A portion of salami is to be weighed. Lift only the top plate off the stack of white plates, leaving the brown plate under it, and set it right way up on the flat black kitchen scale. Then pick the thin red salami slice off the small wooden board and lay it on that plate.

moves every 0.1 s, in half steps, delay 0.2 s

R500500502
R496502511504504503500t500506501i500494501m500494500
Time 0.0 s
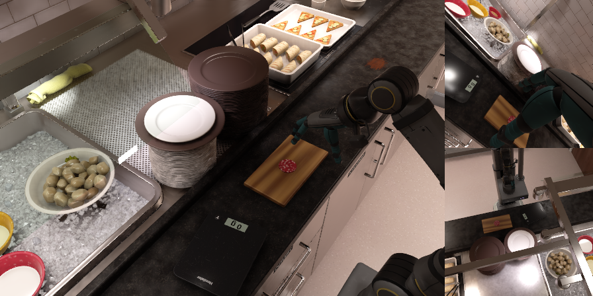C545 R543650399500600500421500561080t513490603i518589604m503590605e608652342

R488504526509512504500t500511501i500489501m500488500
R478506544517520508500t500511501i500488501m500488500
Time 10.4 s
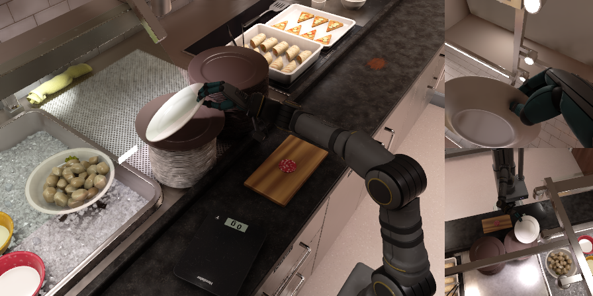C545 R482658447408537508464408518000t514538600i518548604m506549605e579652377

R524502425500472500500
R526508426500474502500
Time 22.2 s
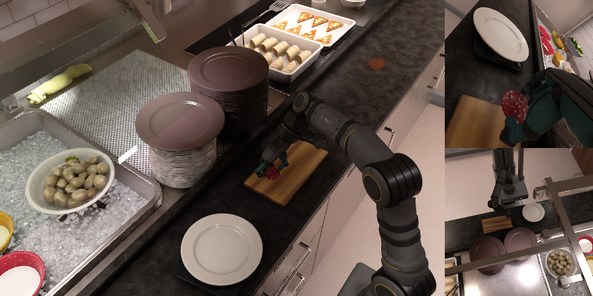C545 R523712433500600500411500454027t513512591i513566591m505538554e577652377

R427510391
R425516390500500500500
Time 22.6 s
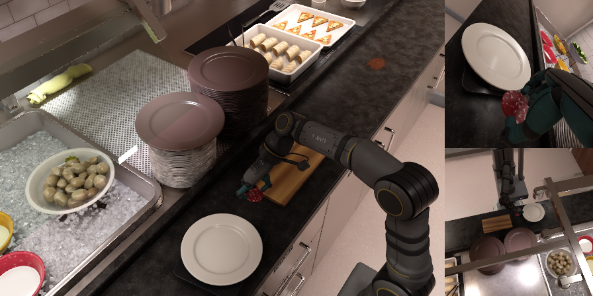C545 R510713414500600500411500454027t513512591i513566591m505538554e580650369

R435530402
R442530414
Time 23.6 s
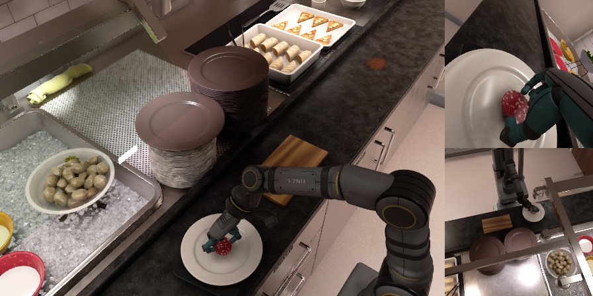C545 R492726388500600500411500454027t513512591i513566591m505538554e577650366

hold
hold
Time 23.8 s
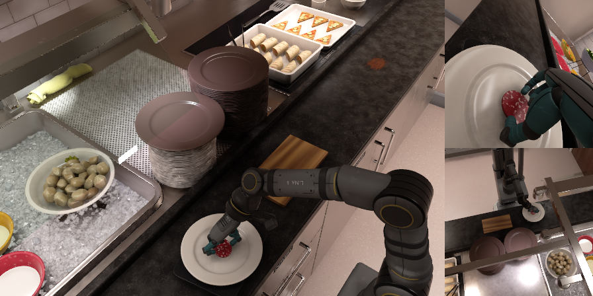C545 R492727388500600500411500454027t513512591i513566591m505538554e576650366

R500498500i500497500
R500496500t500501500i500499500
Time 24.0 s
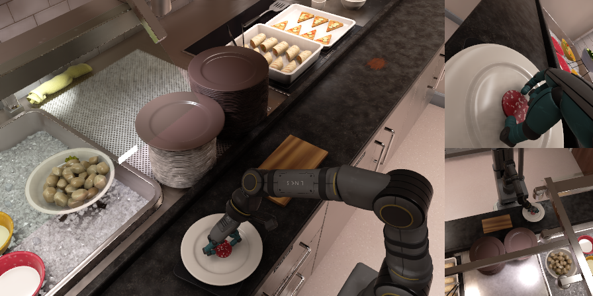C545 R492727388500600500411500454027t513512591i513566591m505538554e576650366

R500494502t500499500i500501500
R500492502t499498500
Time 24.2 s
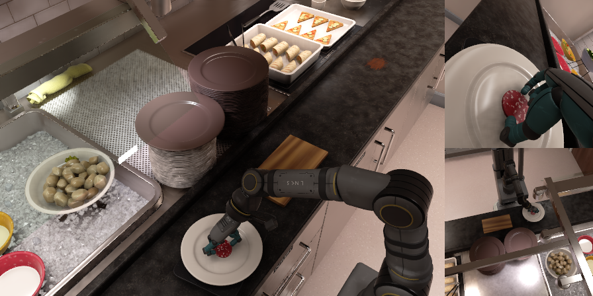C545 R492727388500600500411500454027t513512591i513566591m505538554e576650366

R500490502t500497500i500502500
R500484502i500503500m500499503
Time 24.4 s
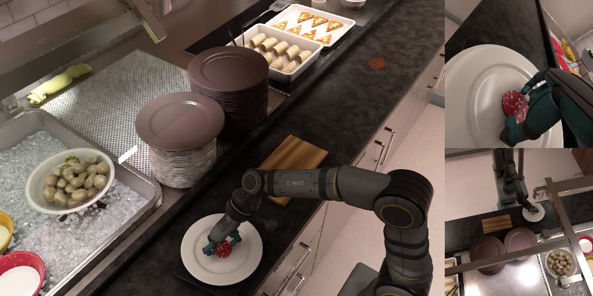C545 R492727388500600500411500454027t513512591i513566591m505538554e576650366

R502468502t500494505i499508506m500500505
R505450503t500490511i499512513m500500505
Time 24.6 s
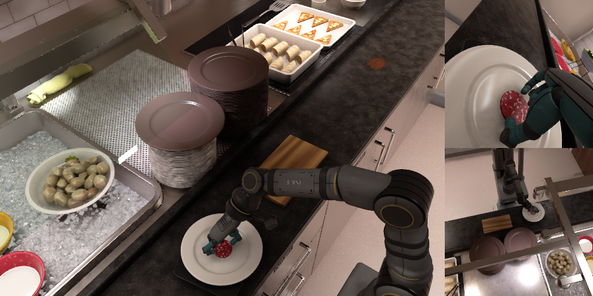C545 R492726388500600500411500454029t513510591i513567591m505538554e577650366

R519426506t500487512i500513513m500500505
R532410511t501485507i501510506
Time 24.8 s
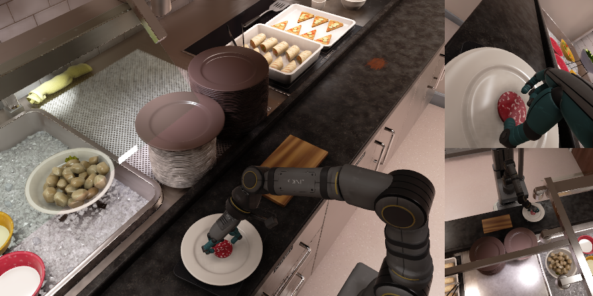C545 R492723388500600500411500454035t513507594i512573595m505537557e578650365

R553398519i501508500m500500503
R569398523t500495500
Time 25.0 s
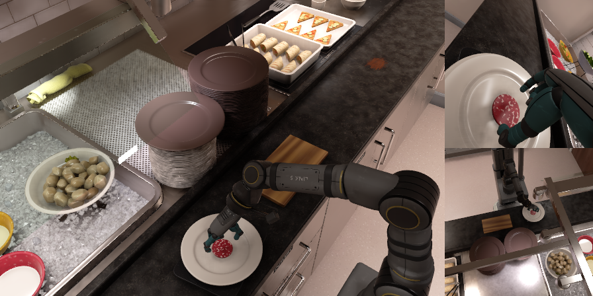C545 R494717388500600500411500454049t513498603i512583605m505537560e581649364

R578410527t499498499m500500501
R577428524t499499500
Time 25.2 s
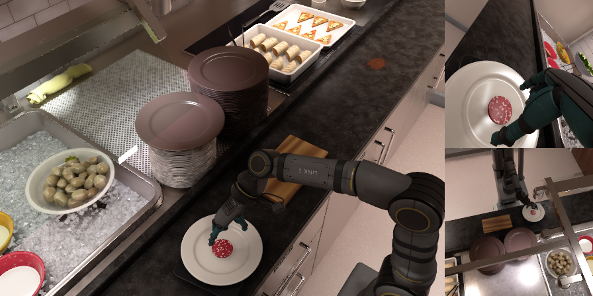C545 R498708390499600500411500454058t514491604i513587604m505537562e586648361

R554456517
R527478510t500499500
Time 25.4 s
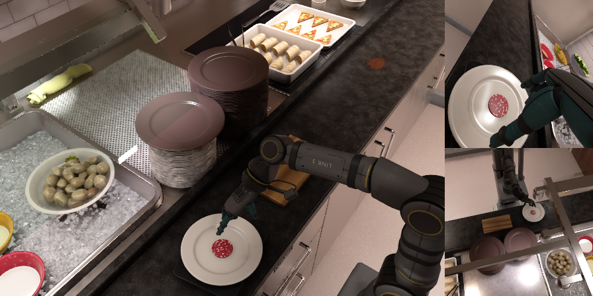C545 R505700392499600500411500454060t513491603i513589604m505537562e590648359

hold
hold
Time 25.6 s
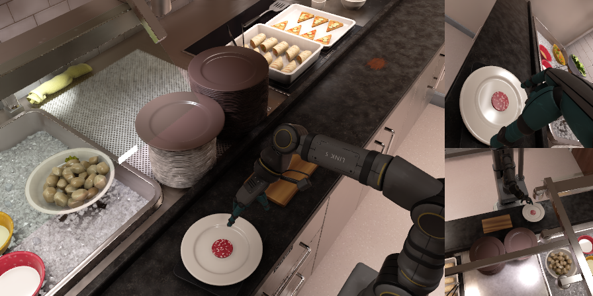C545 R510697393499600500411499454061t512490603i513589604m505537562e592648358

hold
hold
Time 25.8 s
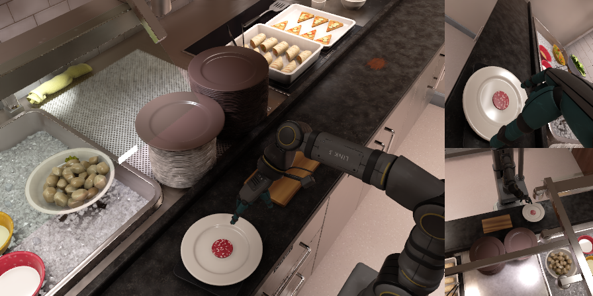C545 R510696393500600500411500454061t513489603i513589604m505537562e592648358

hold
hold
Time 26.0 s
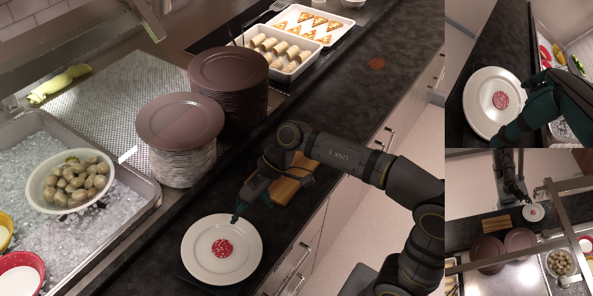C545 R510696393500600500411500454061t513489603i513589604m505537562e592648358

hold
hold
